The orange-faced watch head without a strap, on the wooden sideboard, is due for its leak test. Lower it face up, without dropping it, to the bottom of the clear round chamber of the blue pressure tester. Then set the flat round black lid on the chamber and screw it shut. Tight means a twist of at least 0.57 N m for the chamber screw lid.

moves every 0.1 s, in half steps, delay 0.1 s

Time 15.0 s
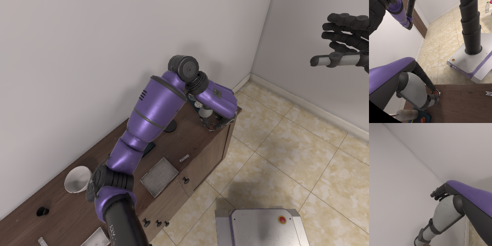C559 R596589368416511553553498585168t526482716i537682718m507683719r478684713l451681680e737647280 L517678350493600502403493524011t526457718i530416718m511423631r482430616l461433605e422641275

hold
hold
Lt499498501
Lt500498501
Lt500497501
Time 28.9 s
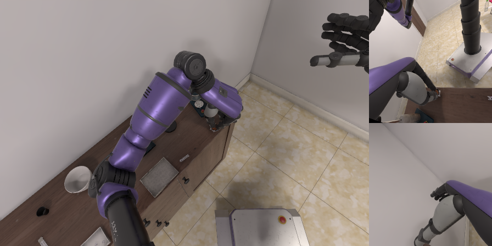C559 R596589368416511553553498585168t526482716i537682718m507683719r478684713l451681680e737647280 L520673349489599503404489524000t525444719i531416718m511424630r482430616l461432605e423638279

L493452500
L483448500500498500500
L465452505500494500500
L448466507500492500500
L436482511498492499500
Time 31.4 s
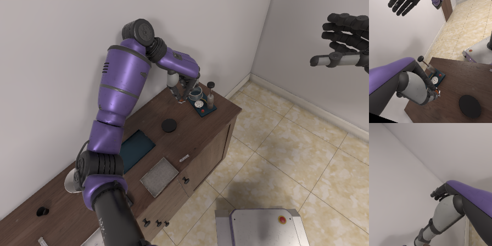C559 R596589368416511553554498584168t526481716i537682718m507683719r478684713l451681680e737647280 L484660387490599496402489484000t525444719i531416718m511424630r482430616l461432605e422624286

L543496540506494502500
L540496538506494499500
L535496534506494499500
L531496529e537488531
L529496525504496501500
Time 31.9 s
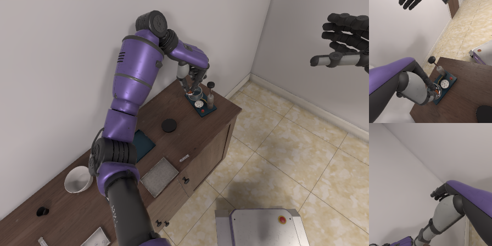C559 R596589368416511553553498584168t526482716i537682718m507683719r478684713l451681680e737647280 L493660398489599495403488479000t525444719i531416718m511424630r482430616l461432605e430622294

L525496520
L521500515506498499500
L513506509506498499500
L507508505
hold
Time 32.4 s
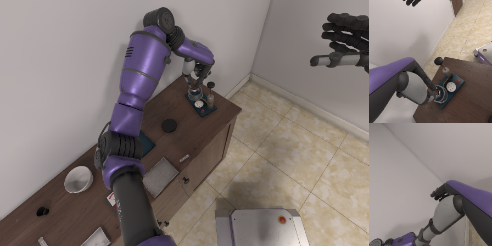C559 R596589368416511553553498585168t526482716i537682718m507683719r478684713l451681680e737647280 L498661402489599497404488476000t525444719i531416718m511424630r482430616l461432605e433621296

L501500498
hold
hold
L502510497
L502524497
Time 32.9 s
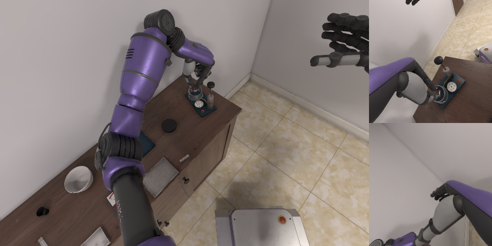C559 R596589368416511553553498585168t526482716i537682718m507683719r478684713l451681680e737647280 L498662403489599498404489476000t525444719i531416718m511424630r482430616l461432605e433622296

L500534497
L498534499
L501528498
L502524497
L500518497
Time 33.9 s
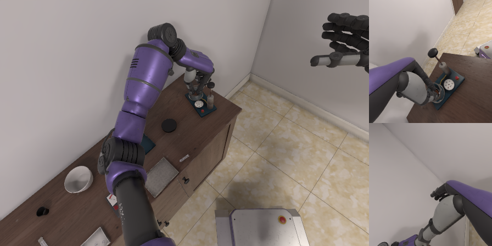C559 R597589368416511553553498585168t526482716i537682718m507683719r478684713l451681680e737647280 L499673403490599498403489476000t525445719i531418718m511424630r482430616l461432605e434627294

L501514498i500499500
L503510500
L501508498i500497501
Lt501497500
Lt501497500i499495502
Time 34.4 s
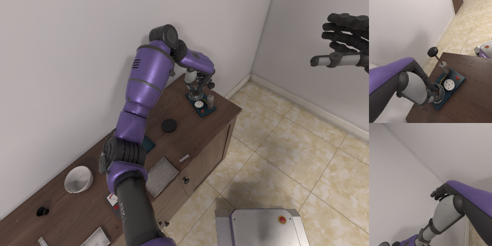C559 R597589368416511553553498585168t526482716i537682718m507683719r478684713l451681680e737647280 L499674403489599498404489476000t525446719i532420717m511424630r482430616l461432605e434628293

Lt501498500i499496502
hold
L503506500
Lt501499499
L506508499
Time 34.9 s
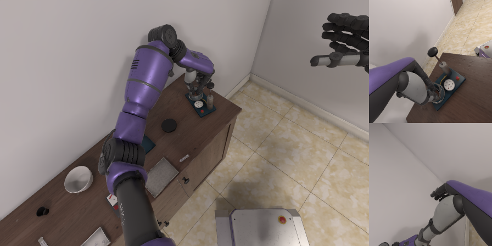C559 R596589368416511553553498585168t526482716i537682718m507683719r478684713l451681680e737647280 L499674403490600498403490477000t524447720i532421716m511424630r482430616l461432605e434628293

hold
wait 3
L506508499
hold
hold
L504508501
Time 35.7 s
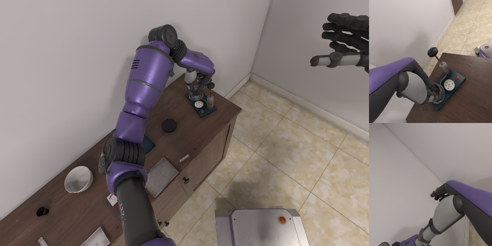C559 R596589368416511553553498585168t526482716i537682718m507683719r478684713l451681680e737647280 L499674403490599498403490477000t525448720i532422716m511424630r482430616l461432605e434628293

hold
hold
L501508498
L498508499
L498508499
hold
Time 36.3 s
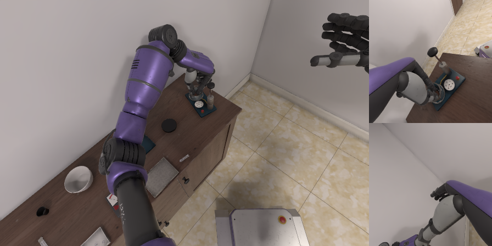C559 R596589368416511553553498585168t526482716i537682718m507683719r478684713l451681680e737647280 L499674403490599498403490477000t525448720i532422716m511424630r482430616l461432605e434628293

hold
L501508498
Lt501501499i500499500
Lt502501500
hold
Lt502501500i500499501
Lt502501500
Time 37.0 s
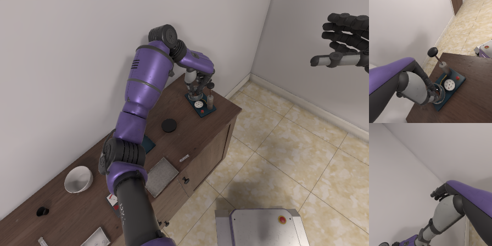C559 R596589368416511553553498585168t526482716i537682718m507683719r478684713l451681680e737647280 L499674403490599498403490477000t526450721i532424715m511424630r482430616l461432605e434628293

Lt501501500
hold
hold
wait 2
L501504498
L500502497
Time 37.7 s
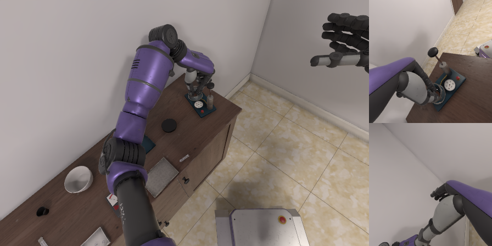C559 R597589368416511553553498585168t526482716i537682718m507683719r478684713l451681680e737647280 L499674403490599498403489477000t527451721i532425715m511424630r482430616l461432605e434628294

L500498497
L501494498
L501490498
L501488498
L501484498t502501500
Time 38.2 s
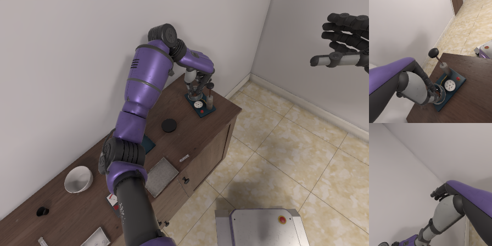C559 R596589368416511553553498585168t526482716i537682718m507683719r478684713l451681680e737647280 L499673403490599498403490477001t527451721i532424715m511424630r482430616l461432605e434627294

L501482498
Lt501501499
Lt500501499
Lt499501499
Lt499501499
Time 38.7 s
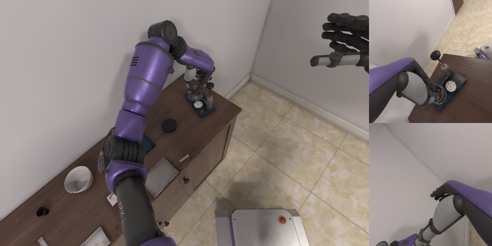C559 R596589368416511553553498585168t526482716i537682718m507683719r478684713l451681680e737647280 L499671403489599498404489476003t528452720i532422716m511424630r482430616l461432605e434626294

L500494497t499503498
L500482497t498507498
L500468497t498511498
L497452493500498500500t498511499
L492444487500494500500t500501500
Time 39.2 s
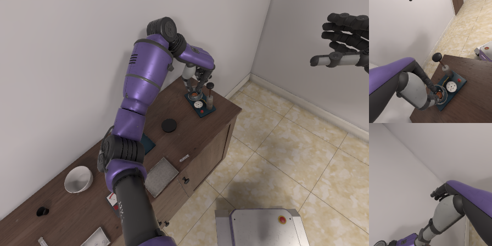C559 R596589368416511553553498585168t526482716i537682718m507683719r478684713l451681680e737647280 L499665403489599498404489476013t526462717i532422716m511424630r482430616l461432605e434624295

L476454471501486498500t501492500
L462474456502480497500t502489501
L459492451501480496500t501492500
L462500456499482494500
L469502464498484496500
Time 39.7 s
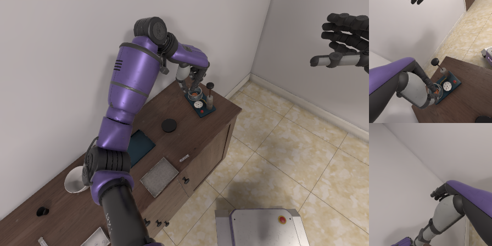C559 R596589368416511553553498585168t526481716i537682718m507683719r478684713l451681680e738647280 L491658393492600499409492460003t527452718i532422716m511424630r482430616l461432605e421627284

L475502470497486498500t500499500e483504483
L484500481
hold
hold
hold
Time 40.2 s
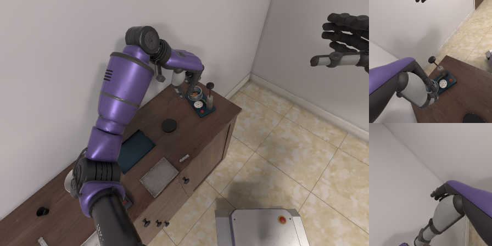C559 R597589368416511553553498585168t526482716i537682718m507683719r478684713l451681680e737647280 L487659389493600498411493455003t527451718i532422716m511424630r482430616l461432605e416627279

Li500499500
Lt500507502i499484505m500500507
Lt500521504i500461510m498493537
Lt499544503i503424508m497455575l501500500
Lt499558497i507414498m500412578
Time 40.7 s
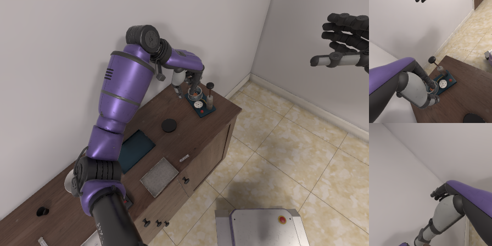C559 R596589368416511553553498585168t526482716i537682718m507683719r478684713l451681680e737647280 L487659389493600497411492455048t527473722i532381725m509416671r482430616l461432605e416627279

Li510438494m502412549
Lt500524495i507470494m503444514l501500499
Lt500508498i504492498m501474500
Lm500485499
Lm500490500l501500500
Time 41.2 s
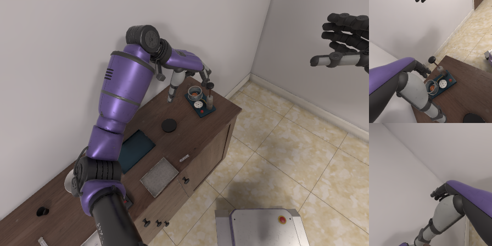C559 R596589368416511553553498585168t526482716i537682718m507683719r478684713l451681680e737647280 L487659389493600497411492455168t526519716i541319719m511321719r482430616l462432604e416627279

hold
Ri501500500r500497500
Ri502500500m501500500r500466500l501486507
Ri504500500m503500500r501411475l506438509
Rm504500500r504393424l512395475
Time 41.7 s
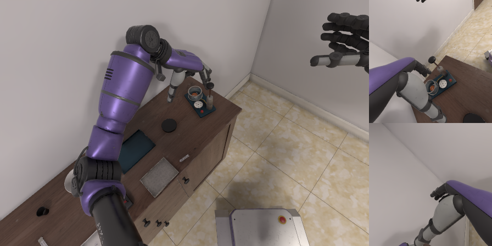C559 R596589368416511553553498585168t526482716i539682718m508683719r478642711l453660689e737647280 L487659389493600497411492455168t526519716i541320719m511317719r482430616l463432604e416627279

Rr504428409l511407430
Rr503475438l506454418
Rl500492449
Rr501500496l501500486
Rr501500496l501500497
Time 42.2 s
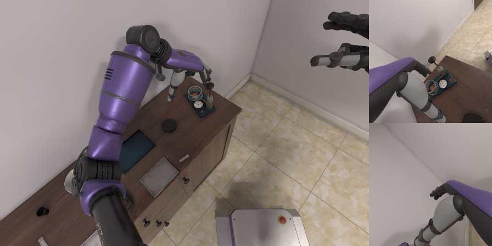C559 R596589368416511553553498585168t526481716i541682718m511683719r482569623l462567607e737647280 L487659389493600497411492455168t526519716i541320719m511317719r482430616l463432604e416627279

R497500498t500505501i501492501m500495500r500501493l501501497 L498498496500498500500t500490502i500504500m500505500
R487510498500498497500t500512502i501485501m500488500 L492498487501494498500t500483502i500511500m500512500
R474520499497498493500t500512501i500486500m500488500 L483500478501490498500m500512500
R461530500495498489500t500513500i500489500m500488500r500501499e478498517 L477500474501488498500t500490500m500512500
R456536500494496488500t500510500i500488500m500488500e473496520 L475500473501488498500t500491500i500506499m500512500
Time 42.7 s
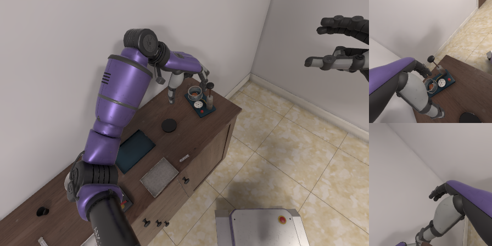C559 R592593368416516552552498585146t526495718i541666719m511670719r483570616l463568604e734647282 L485659386493600497414493449144t526501718i541332720m511330719r482430616l463432604e412628274

R454538502494496488500t500512500i500487500m500488500e472498519 L476500471501488498500t500491500i500511500m500512500
R453540501494496488500t500513500i500488500m500488500e471498521 L478502469500488497500t500490500i500511500m500512500
R453538501494496488500t500511500i500488500m500488500e469494522 L475500470500488497500t500491500i500511500m500512500
R453540501492496487500t500511500i500488500m500488500e469496522 L475500470500488497500t500491500i500511500m500512500
R453540501492494487500t500510500i500488500m500488500e468494521 L476502471500486497500t500492500i500511500m500512500
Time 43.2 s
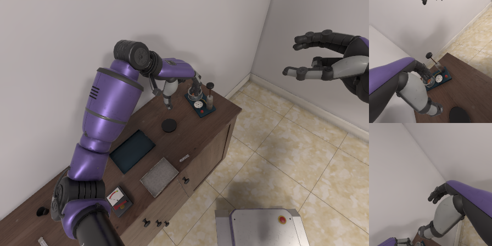C559 R579605369416527547548498587109t526513718i541645719m511650719r483570616l463568604e726647288 L478660379495600499421496439112t526487718i541348720m511349719r482430616l463432604e403629263

R452538503495494487500t500510500i500488500m500488500e468494521 L475500470498486499500t500492500i500511500m500511500
R453540501495496487500t500510500i500488500m500488500e466494520 L476502468498488499500t500492500i500504500m500505500
R453540501494496488500t500510500i500488500m500488500e463494521 L476500471498488499500t500499500i500505500m500503500
R453540501492496487500t500510500i500488500m500488500e463494521 L475500470498488499500t500498500
R453540501492496487500t500510500i500495500m500488500e462494520 L475502470498488499500t500502500i501500500
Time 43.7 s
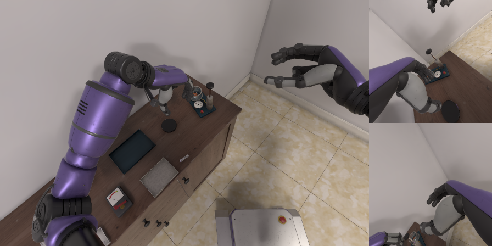C559 R566617370418539542544498590074t526529718i541626719m511631719r483570616l463568604e716646294 L472660371497600499430497429094t527480718i541359720m511359719r482430616l463432604e395628251

R452540503495496487500t500510500i500495500m500495500e463492518 L475500470500488497500t500492499i500503499m500505499r500499498l501500498
R451538500495496487500t500510500m500495500e463494518 L475502470500488497500t500497500i500501500m500501500r500499500l501500500
R453538501494496488500t500502499i500496499m500498499r500500499e462494520 L475502470498488499500t500492499i499505499m500504499r500500498l500500499
R452540503494496488500t501513497i499491498m500490497r500501496l501501496e460494518 L475504470498488499500t500501500i500499500m500498500r500500501l500500501
R452540503494496488500t500503500i500499500m500499500r500500499l501500500 L475508470498486499500
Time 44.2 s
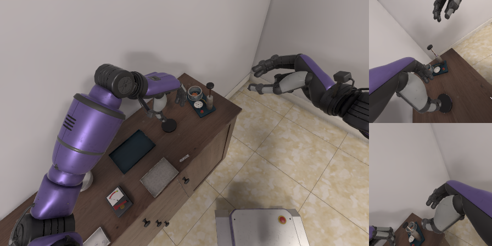C559 R553630371421550536540498591054t527540717i541619718m511622718r483571615l463568603e705644299 L466661364499600500439499421084t527473718i541363719m511363719r483430615l463432603e388625238

R453538501494496488500t501514498i499495499m500495499r500500497l500500498 L476512471500488500500
R453538501494496488500t499496502i501505502m500503502r500500502l500499502 L480520473500490500500
R453540504495496489500i500504501m500502501e458492514 L482526477498492499500t500501500
R452540505495496489500i501505501e459492513 L485532482498494499500
R452540505495496489500e457496509 L490532490498496499500
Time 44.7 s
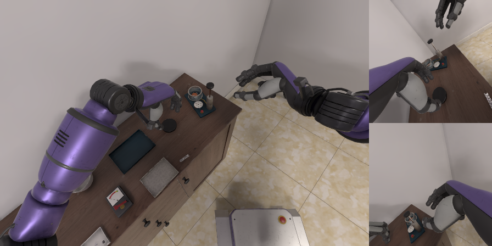C559 R541642372426560530537499593053t526543718i541621720m511621719r483571615l463568604e693642303 L461667358500600501446501416089t526476718i541360719m511360719r483430616l463432604e383621227

R453540504496498492500e457498506 L497526493
R452540505497498493500e457500506 L498518496
R454538507497498493500e458504504 L500508497
R458538507e460504501
R464532506500500497500
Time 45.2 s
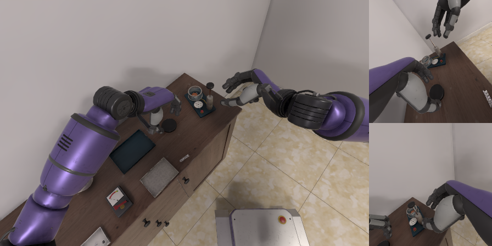C559 R528653374429566525534500594053t526542718i542622719m511622719r483571615l463568604e682642304 L461671358500600500447500415089t526476718i541360719m511360719r483430616l463432604e383623226

R471526506
R475520504500500500500 L498500496
R483514503
R493506503
hold
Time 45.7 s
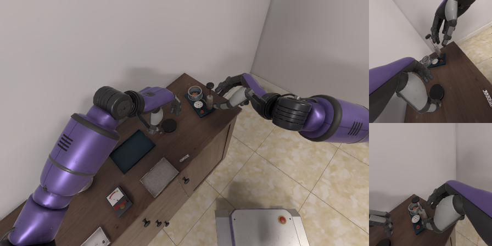C559 R522659376430567525534500594053t526542718i542622719m511622719r483571615l463568604e676644304 L460671358500600500447500415089t526476718i541360719m511360719r483430616l463432604e383622226

hold
L500498497
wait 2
R501496496
hold
R501496496
hold
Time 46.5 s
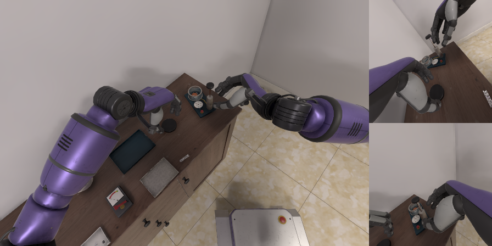C559 R523659376430567525534500594053t526542718i542622719m511622719r483571615l463568604e676644304 L461671358500600500447500415089t526476718i541360719m511360719r483430616l463432604e383622226

hold
R497500498 L500500497
R490506500 L498512499
R482516505 L498526499
R474524509 L497532498
R473526510e477502498 L497530500
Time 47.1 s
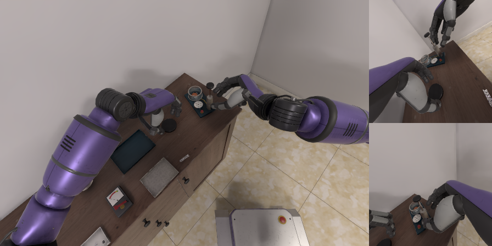C559 R519662377430567525534500594053t526542718i542622719m511622719r483571615l463568604e673645303 L460676358500600500447500415089t526476718i541360719m511360719r483430616l463432604e383624225

R477520508 L498522499
R481516506 L498516496
R485514504 L498508496
R489510502
R494506501
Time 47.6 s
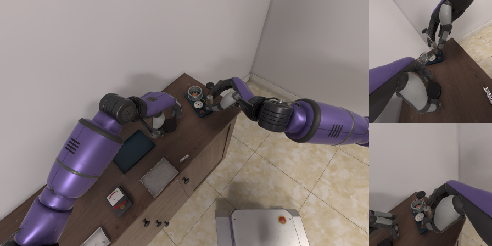C559 R514667380430567525534500594053t526542718i542622719m511622719r483571615l463568604e669645302 L460680358500600500447500415090t526476718i541360719m511360719r483430616l463432604e384625225

hold
Lm501499501
hold
Rt500507500i500496500m500496500 Lt500496500i500504501m501503501
Ri500495500m500495500 Lt500495500i500505500m500505500
Rt500507500i500495500m500495500
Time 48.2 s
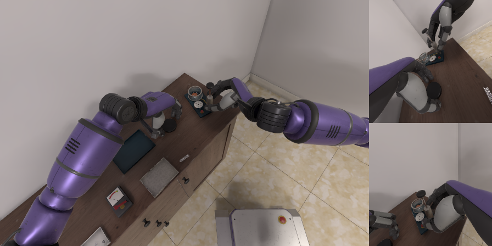C559 R514667380430567525534500594049t526545718i542620719m511620719r483571615l463568604e668646302 L460680358500600500447500415087t527475718i541362720m511361719r483430616l463432604e384625224

Rt500506500i500495500m500495500 Lt500496500i500505500m500506500
Rt500505500i500495500m500495500 Lt500496500i500505500m500505500
Rt500505500i500495500m500495500 Lt500496500m500505500
Rt500505500i500495500m500495500 Lt500496500i500505500m500505500
Rt500505500i500495500m500495500 Lt500495500i500505500m500505500
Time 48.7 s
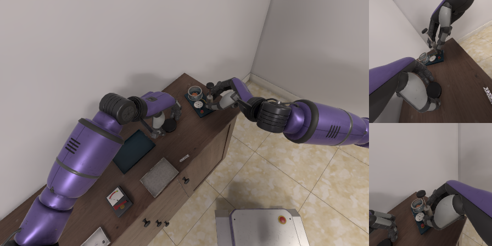C559 R514667380430567525534500594032t526554718i542612719m511612719r483571615l463568604e668646302 L460680358500600500447500415076t526471718i541369719m511370719r483430616l463432604e384625225

Rt500500499i500495500m500495500 Li500505500m500505500
Rt500499499i500495500m500495500 Lt500500499i500505500m500499500
Ri500495500m500499500 Lt500498500i500501500m500501500
R500498497i500494500m500501500 Lt500492499i500502499m500503499r500500498l501500498
Ri500498500 Lt501486499i500503499m500506499r500500495l501499495
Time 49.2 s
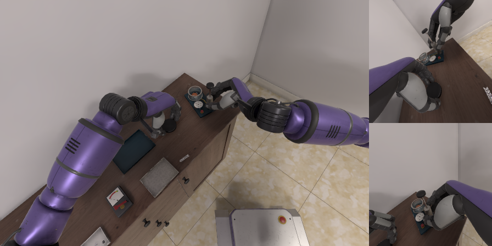C559 R514667380430567525534500594026t526554717i542605720m511607720r483571615l463568604e668646302 L460680358500600500447500415072t526471718i541374719m511372719r483430616l463432604e384625225

Rt500505499i499498499m500496499r500500499l501501499 Lt501484498i499506499m500507498r500500495
Rt501509498i499496498m500494498r500500495l501501496 Lr500500495l501499496
Rt500505499i499497499m500496499l501501495 Lt501485498m499508498r500499495l501499496
Rt501506499i499496499m500496499r500500495l501501496 Li499506499r500499495l501499496
Rt501507498m500495498r500500495l501501496 Lr500499495l501499496
